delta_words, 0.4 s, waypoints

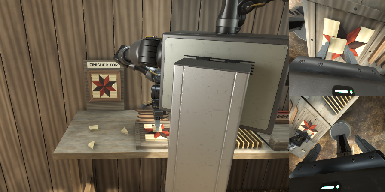R 368 201 925, 0 100 0, 89 0 -47, 110. L 83 576 1050, 0 100 0, -5 0 100, 48. Base. Camera 654, 1 35 94, 100 -2 0

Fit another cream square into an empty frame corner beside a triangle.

R right 1 tipaway 0 L right 76 down 8 near 34 tipaway 0 close 9 B500500500
